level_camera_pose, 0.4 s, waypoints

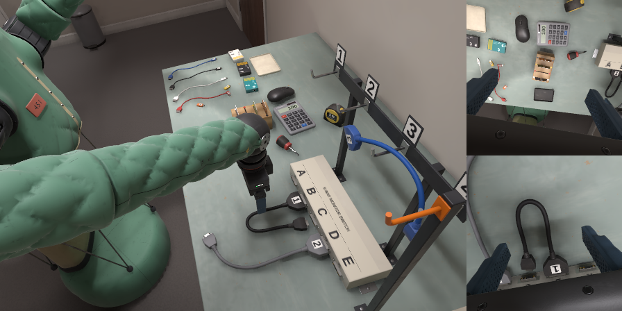R -23 655 452, 0 100 0, -25 0 97, 91. L 99 302 870, 0 100 0, 17 0 -99, 110. Camera 775, -9 74 66, 99 12 0
R494664363500600500475500597091 L525576468500600500517500401110

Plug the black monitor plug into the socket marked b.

done
